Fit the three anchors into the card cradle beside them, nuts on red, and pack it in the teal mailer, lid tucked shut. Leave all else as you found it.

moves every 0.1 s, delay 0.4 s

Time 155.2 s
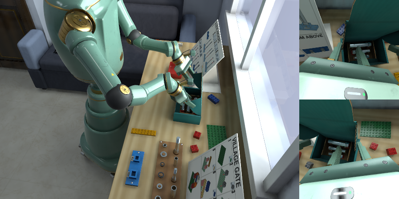C546 R551716452566574513521500402050e470649393 L558716492560574471456500410044e473687557

R500500502500500500488 L500499501499499500483e519495518
R500500501500501500500 L500500501499495500500e513495508
R501500500500504500500 L501500502500488500500
R501499499500504500500 L500500502500488500500
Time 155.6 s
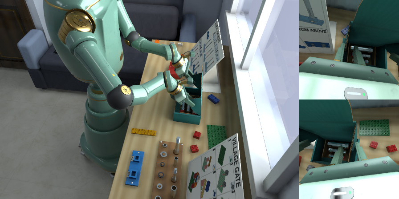C546 R551716453567574509514500401037e471651395 L559716492565574483474501403027e473686552

hold
L499500501
L499500501500500500490
R500500501500500500500
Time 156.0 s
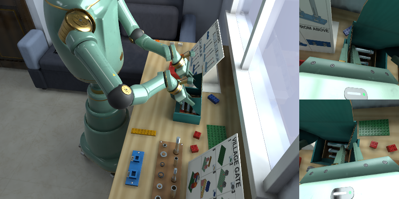C546 R552716453567574507511500401026e471651395 L559717493566574489483500401010e478684555

hold
hold
hold
hold
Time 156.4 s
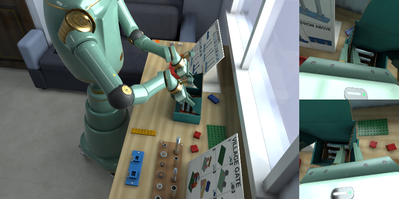C546 R552716453567574506509500400026e471651396 L559717493567574492488500401010e477684553

R496503501499500497500 L497502500500500495500
R493506501499500493500 L494505501499500489500
R490509502499500490500 L491509502498500484500
R489511502498500488500 L490511502499500483500
R489512502498500488500 L490513502499500482500e489507515
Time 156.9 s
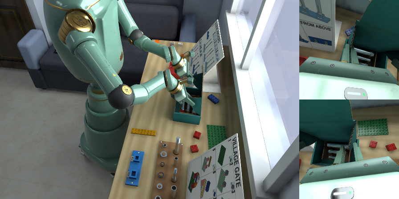C546 R552716453567574506509500400026e471652396 L559717493567574492488500401002e477684553

R491513502498499488500 L490514501499500483500
R493512501498499489500 L492514501499500485500
R492509501499500491500 L493512500500500489500
R486498499500500495500 L496508500501500494500
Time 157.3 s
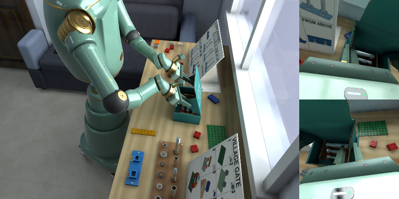C546 R547720453578563504508496400026e466658396 L555720494583554489489498401002e471688560

R478486498500499499488
R472471502501499501500
R470459508503499503486 L499503499502500502500
R475450513504499505500
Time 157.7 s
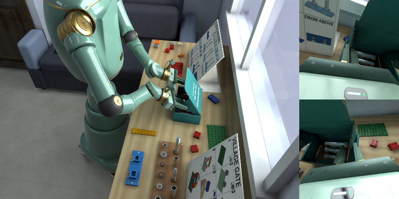C546 R544724454586551503507493401026e460665398 L553724494593533487488497401002e467690563

R483447514504498506500
R498450513502498511500e518478494
R513457511500499515500e534476503
R524469514499498518500
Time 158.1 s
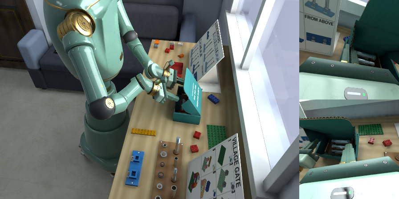C546 R532710455584553506509496400000e454661391 L552725494594533487488497401002e467690563

R529481519498497518500
R532495522498497517500
R531505523498497515500
R519505515499498509500
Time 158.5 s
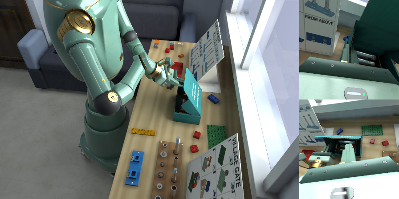C546 R532691461574566509512500401000e461652389 L552725494594533487488497401002e467690563

R506501505
hold
R500500499500500500500
hold
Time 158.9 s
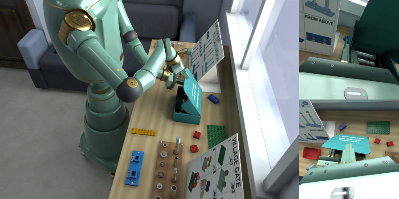C546 R545690470556582509516500401000e479647400 L552725494594533487488497401002e467690563

R500500500
hold
hold
R500500499
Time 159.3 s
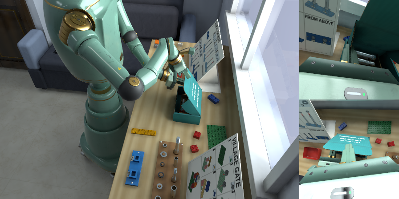C546 R546690471555583509516500401000e481646401 L552725494594533487488497401002e467690563

R501501498
hold
R500500499
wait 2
R502504498500502501500
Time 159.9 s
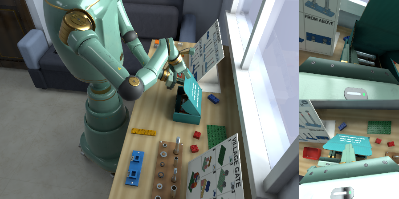C546 R546690470555583509516500401000e480646401 L552725494594533487488497401002e467690563

R503510497500504502500
R495515499
R486517501
R481515503
R481514503
R481514503500500500500
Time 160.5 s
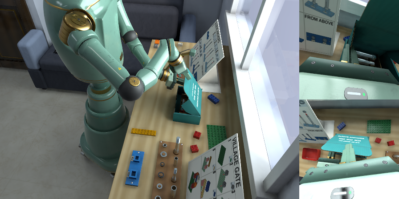C546 R546692470554584507513500401000e481647402 L552725494594533487488497401002e467690563

R481516504500499499500
R482518503
R484519502
R490518500500500500500 L502498501
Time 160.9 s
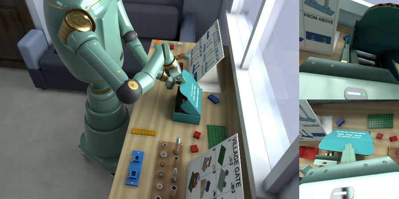C546 R540698470555583507512500401000e478651401 L552726494593533487487496401002e467691563

R493515499 L502498501502499500517
R495510499500500500500
hold
hold
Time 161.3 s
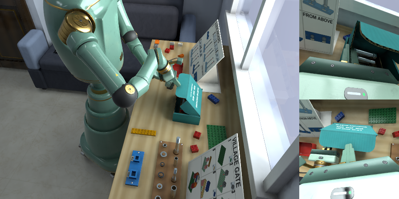C546 R534705471556582507513500401000e474655400 L552726494593534486487497401002e467690563

L498500501
L485498504
L471496508
L464495510
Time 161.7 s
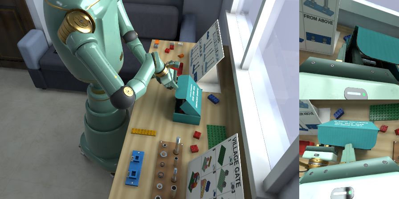C546 R532709471557582507513500401000e472657400 L552725494593534487487498401019e467690563

L468494513500501501500e480505522
L485493526502509505500e498498547
L505490537504519509494e520486568
L524486526507523513500e543475559
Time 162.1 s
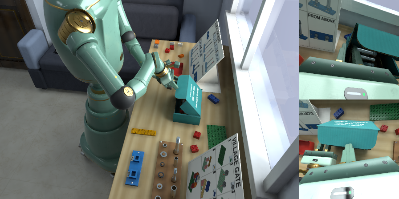C546 R532709471557582508513500401000e472657400 L546724496593535488487499401019e462692566

L537483505509524515493e562465534
L543482489510524516500e572457514
L545481483510524517494e574449500
R500504500500500499500 L543482480511525518500e568445486
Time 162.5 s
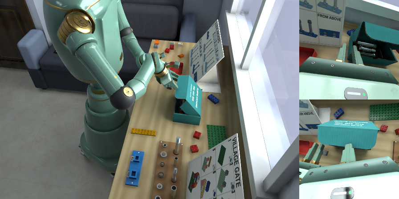C546 R532709471557582508513500401000e472657400 L539721506588542476474500403015e461691585

R499508500 L538485476511524517500e558446472
R498511500500500498500 L525494464510522514500
R497513500 L513505455510520510500
R497513500501500498500 L504513450511518508500
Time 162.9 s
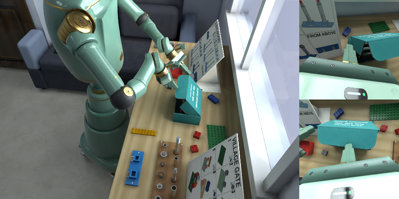C546 R532709471557582507513500401000e472657400 L555715504564564457442503419000e489674593

R498513500501500498500 L499516451510516506500
R499512500500500498500 L492517464507511504500
R499510500 L488517480504507503500
R500506500500500499500 L491512493502503501500
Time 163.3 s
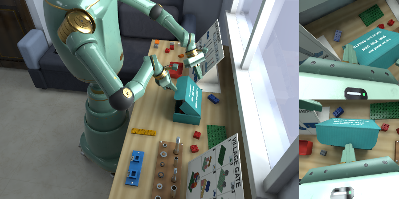C546 R531713471559581507513500401000e471659401 L567713490534581453418501442000e507657575

L497504498501501500500
L500500500
hold
L499501500
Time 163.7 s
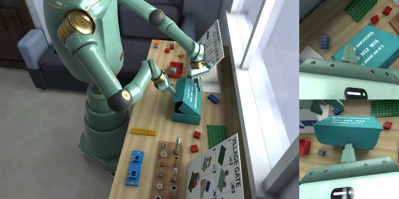C546 R530718471561579508513500401000e469661401 L565721474520588457409500458000e506654550

R501500501 L496505501499500500500
R501500502 L492509502498500499500
R502506501 L493508502497500499500
R503512499 L496504501497500499500
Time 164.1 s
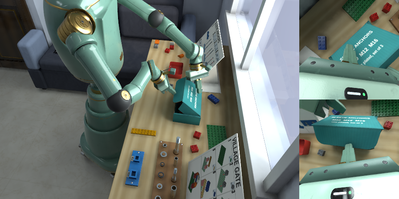C546 R530718471561579508513500401000e468662401 L564722474519588457409500459000e506654549

R504513498 L498503501
R504512498 L498503501499500499500
R505511498 L498503501499500499500
R506509498 L498503501499500500500
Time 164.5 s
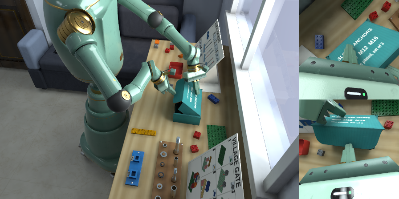C546 R530720472561579508513500401000e468662401 L561724474520587454409500459000e505657552

R507508498 L498503501499500500500
R507508498 L498503501499500500500
R508507497 L498503501499500500500
R508505497
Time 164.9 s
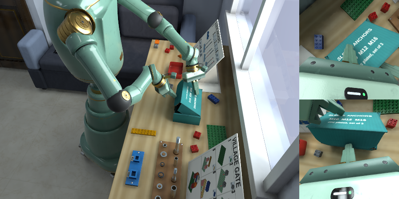C546 R532725471561579509513501401000e468663402 L561725474522585453409500459000e505659554

L499502501500500500500
hold
R502500499
hold
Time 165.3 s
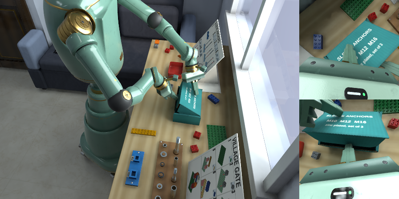C546 R534728471561579509513501401000e469664404 L560726474522584451409500459000e505660556

hold
R501503499 L498503501499500500500
R501506499 L498505501498500499500
R500508499 L497506501498500499500
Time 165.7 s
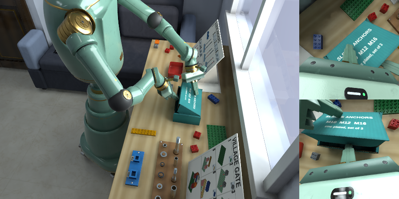C546 R535728471561579509513501401000e469664404 L560726474523584451409500458000e505660556

R499508499 L497506502498501499500
R498505499 L497506502498501499500
R498501500 L498506502498500499500
R497499500 L498507502498500500500
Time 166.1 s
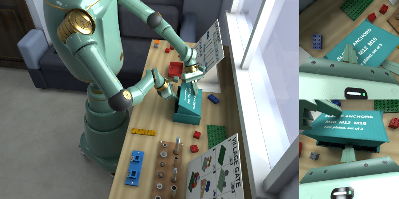C546 R535730471561579509513501401000e469665404 L560727474524582448409500458000e504661557

R497499500 L497509502499500500500
R496496500 L497511502
R493493500 L497511501
R487490501 L498512501
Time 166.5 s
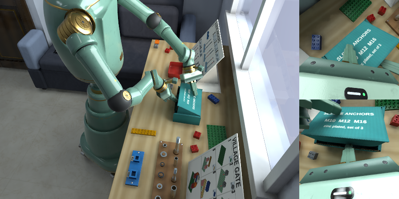C546 R534732471561579508513500401000e468666405 L559727474526579445409500458000e503663560

R481488502 L499510501
R479487503 L499509501
R481488502 L499509501
R486492501 L500508501
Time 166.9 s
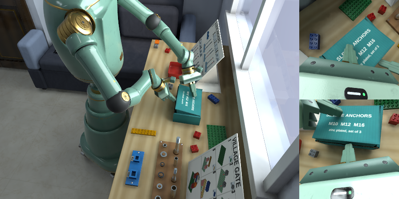C546 R530730471561579508513500401000e467666404 L558730475526579444409500459000e502664560

R492495501 L499508501
hold
R500500500 L500509501
hold
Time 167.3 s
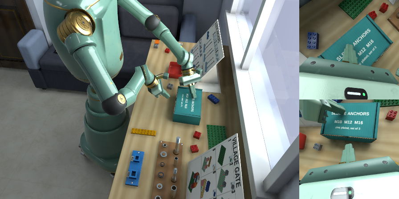C546 R522725472561579508513500401000e463666401 L558732475526578444409500459000e501665559

hold
hold
hold
hold
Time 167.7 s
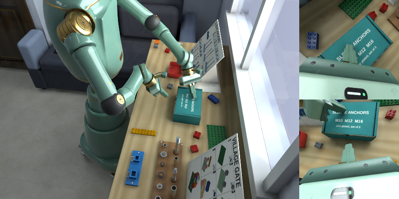C546 R520724472561579508513500401000e463666400 L558732475526578443409500459000e501665559

R502500500
hold
R502501500
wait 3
R494492489500500499520 L498495504
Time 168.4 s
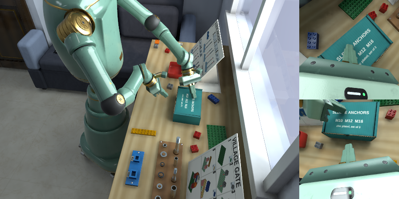C546 R521724472561579508513500401000e463666401 L558732475526578443409500459000e501665558

R487485479500501498540 L496481508501500500511
R483482475500501497500 L491471514499497499500e508494536
R482482475500500496520 L484471522499495499519e503497543
R483482476500500496500 L480475529498493499500e496502546
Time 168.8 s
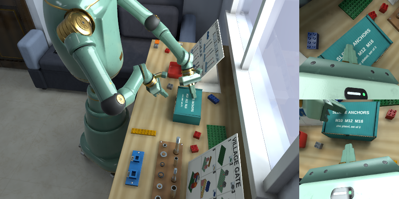C546 R520724472561579508513500401000e463666401 L558732475526578444409500459000e501665558

R485484477 L479478532498491499516
R491490485500500499500 L477481533498491499500
L477480534498491499516
L477481534498491499500
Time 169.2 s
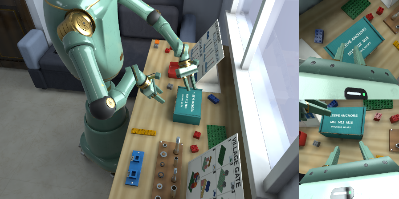C546 R513716461565576508512500401060e455660391 L553721482530578445411501454028e503664573

L479482532498492499500
L487489520498495500500
R499500500 L495496507499498500500
hold
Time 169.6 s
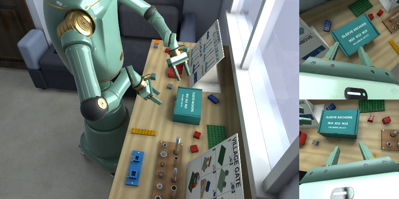C546 R510713456566574508512500401060e449654385 L543713497538576447418501442060e498666592

hold
hold
hold
hold
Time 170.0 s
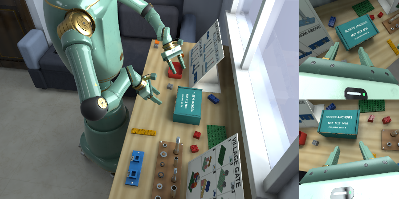C546 R510713456566574508512500401060e449655385 L538709504542574448422500437060e493666601

R499500500
hold
hold
R499499500
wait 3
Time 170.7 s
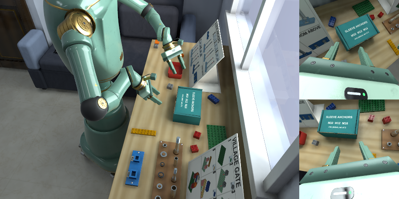C546 R510713456566575508512500401060e449655385 L539709504542574448422500437060e493666601

hold
hold
hold
hold
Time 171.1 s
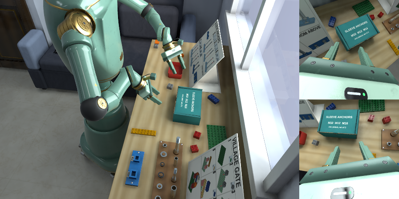C546 R510713456566575508512500401060e449655385 L539709504542574448422500437060e492666601

hold
hold
hold
hold
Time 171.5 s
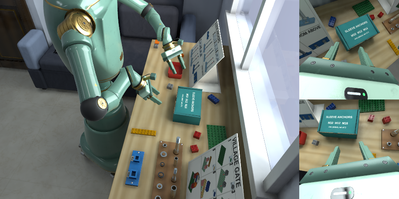C546 R510713456566575508512500401060e449655385 L539709504542574448422500437060e492666601

done
